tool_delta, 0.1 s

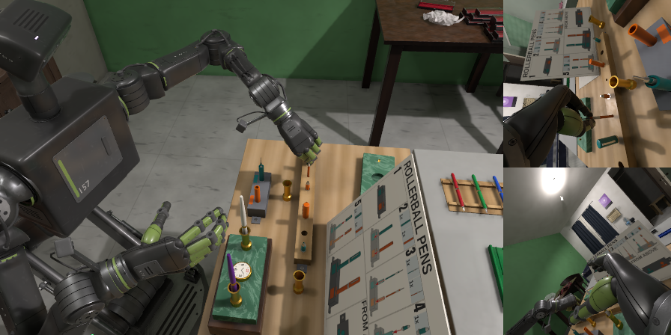R -134 512 423, 41 0 91, 89 -24 -40, 96, tips 15 -12 123, 21 106 124, 4 106 125, -13 107 122, -28 104 102. L 123 704 754, 48 86 18, -34 0 94, 0, tips 15 -36 125, 17 -53 126, 6 -43 70, -10 -40 62, -21 -39 57. Camera 801, -3 69 72, 100 5 0

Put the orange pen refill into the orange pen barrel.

R500500500 L492500488t501493498i501505499m500500500r500500500l500500500
